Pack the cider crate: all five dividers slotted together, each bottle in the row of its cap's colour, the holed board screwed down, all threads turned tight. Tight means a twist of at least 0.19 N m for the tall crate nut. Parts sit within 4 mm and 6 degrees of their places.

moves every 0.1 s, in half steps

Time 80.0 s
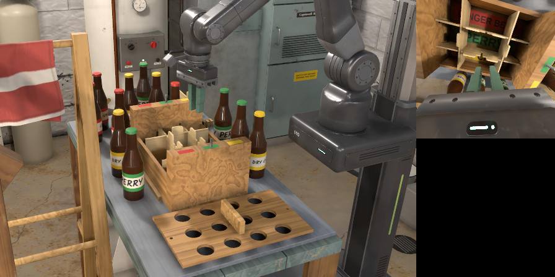C526 R498630570500600499429501570016e567510584

R487486589502460500500
R487486589502460500500
R485486589500460500500
R485486589500460500500
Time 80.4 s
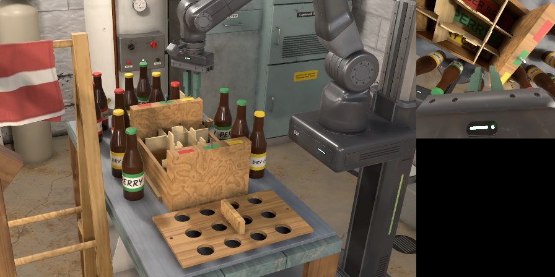C526 R495627589500600500412501547016e566509592

R487488589502462500500
R487488589502462502500
R487488589500460500500
R487490589500460500500
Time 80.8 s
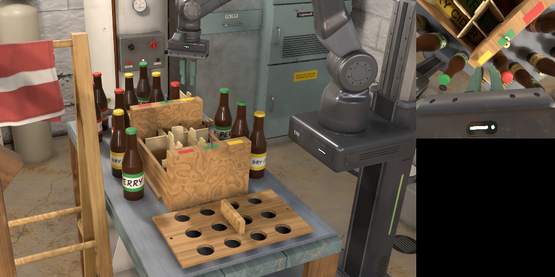C526 R492625608500600499402500519016e564509599

R485496589502460500500
R485502589502460500500
R485516587502462500500
R487534587500462502500
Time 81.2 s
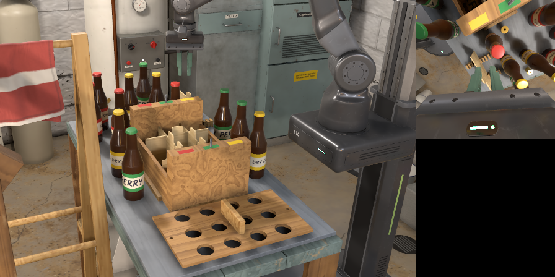C526 R488625625501600500400500494016e559512607

R487550587500460502500
R487562585502462500500
R489560571502468500500
R493546554502476500500
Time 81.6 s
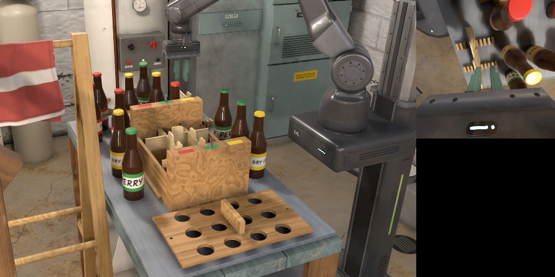C526 R485638645501600500407500464016e549519616

R496526532502484502500
R500510512
hold
hold
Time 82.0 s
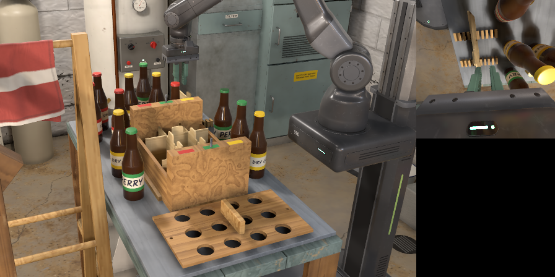C526 R484642649500600500410500457016e546521618

hold
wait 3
R502498496
hold
hold
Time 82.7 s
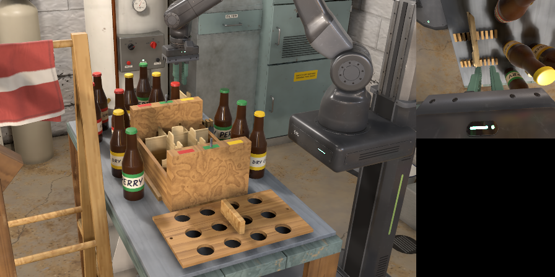C526 R484642649500600500409500458016e546521618

hold
R523510507
R543524513
R537542513
R519556506
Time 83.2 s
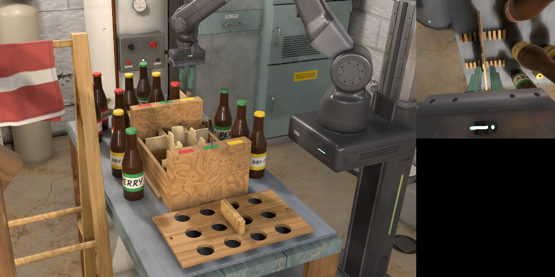C526 R490647651500600500409500458016e546521620

R506556501
R502540498
R502520498500500500500
hold
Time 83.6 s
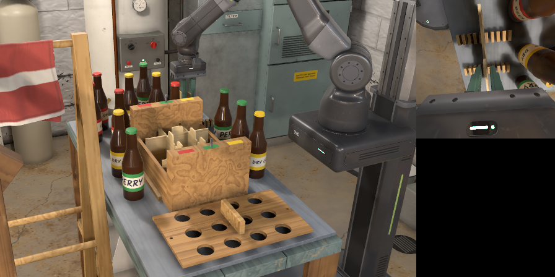C526 R490656651500600500409500458016e541526621

hold
R502498498500500500484
hold
hold
hold
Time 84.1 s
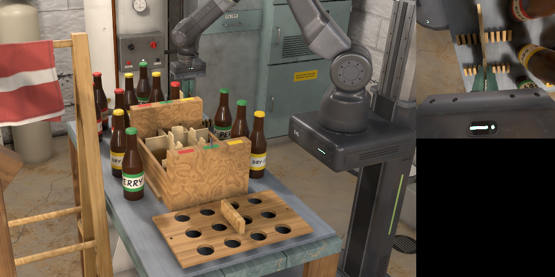C526 R490656651500600500409500458003e541526621

R504496499
R504478499
R502456498
R502428496500502500500
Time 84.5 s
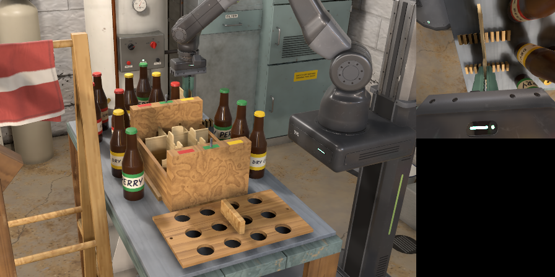C526 R490652651500600500409500458003e543523621

R503406490500504500500
R502392482500508500500
R503390474500514500500
R505394464500518500500
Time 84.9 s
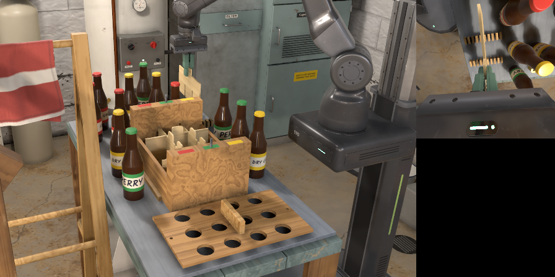C526 R490631648500600500407500463003e556514616

R504398456500522500500
R505410444500528500500
R507428432498534500500
R508456424498536500500
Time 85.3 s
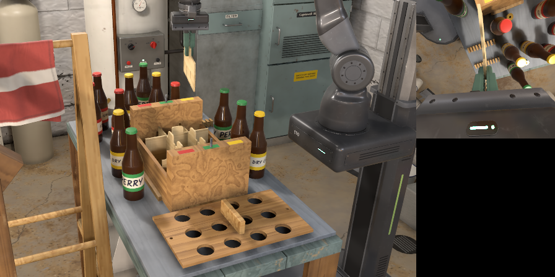C526 R491612636500600500401500483003e568508609

R506482422500538500500
R506498422500538500500
R506502422500538500500
R506502422498540500500
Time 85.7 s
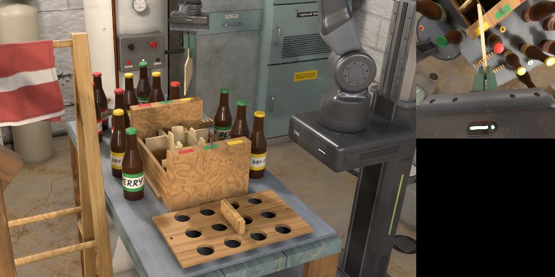C526 R492610620500600501401500511003e572506604

R508502422498540500500
R508504424500538500500
R508504424500538500500
R506504422498538500500
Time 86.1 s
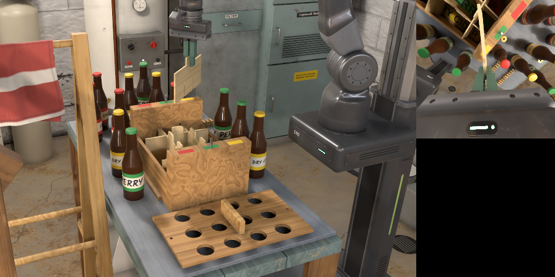C526 R493611603500600501408500539003e573506598

R506502422498538500500
R506504424500540500500
R508504424500540500500
R508504422500538500500
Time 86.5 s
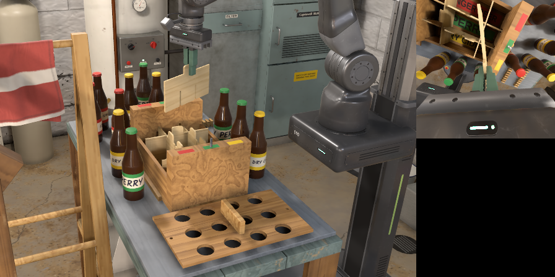C526 R494612587500600501423500564003e573506593

R506504422498538502500
R506508424498538502500
R507514426498538500500
R507538432500536500500
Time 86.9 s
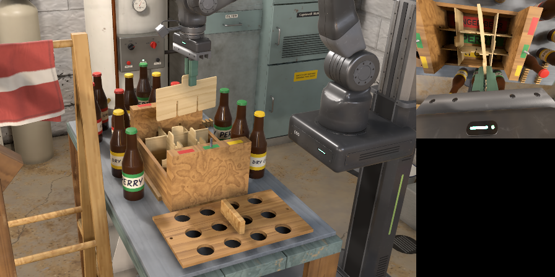C526 R495614571500600500444500583003e572507587

R505560442500530500500
R505564464498518500500
R502550486498508500500
R502526498
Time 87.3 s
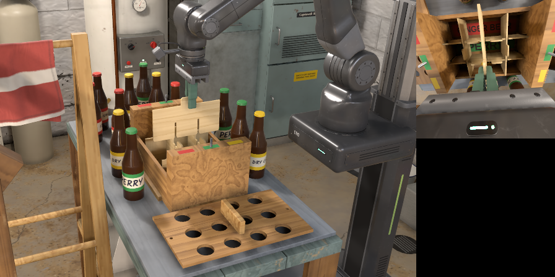C526 R495626562501600500457500590003e566511581

R502508500
hold
hold
R502498502
hold
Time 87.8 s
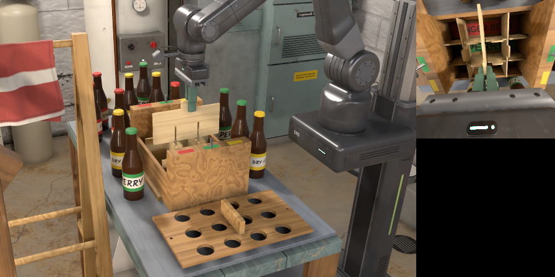C526 R495628562500600500457500591003e566511581

R503498504
hold
R502498502
hold
hold
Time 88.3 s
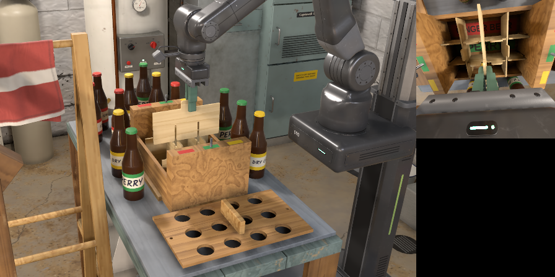C526 R496628562500600500457500590003e566511581

R502520500
R500540500
R500552500
R502552502
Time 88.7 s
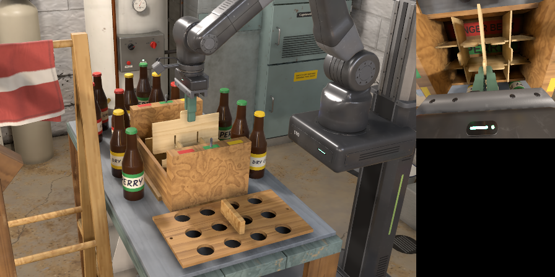C526 R495635562501600500457500590003e562514579

R504552502
R502552502
R502552500
R502552500
